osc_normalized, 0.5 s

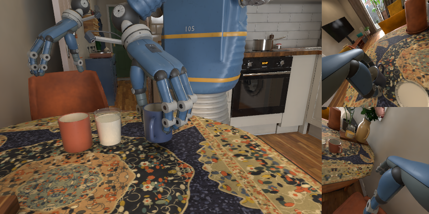R 681 -338 173, 5 0 -100, 100 0 5, 154, tips 26 -17 196, 37 167 198, 7 168 200, -22 168 194. L 753 227 75, 1 6 -100, -22 -97 -6, 70, tips 27 -26 198, 37 -121 200, 7 -121 200, -22 -116 194. Camera 1172 543 276, -77 -56 -30, -58 81 -3

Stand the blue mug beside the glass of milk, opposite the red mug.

[-0.001, -0.003, 0.000, 0.000, 0.000, 0.000, -1.00, 0.000, 0.000, 0.000, 0.000, 0.000, 0.000, 0.000, 0.000, 0.000, 0.000, 0.000, 0.000, -0.025, -0.254, -0.135, 0.007, -0.003, -0.088, 0.28, 0.000, 0.000, 0.000, 0.000, 0.000, 0.000, 0.000, 0.000, 0.000, 0.000, 0.000, 0.000]
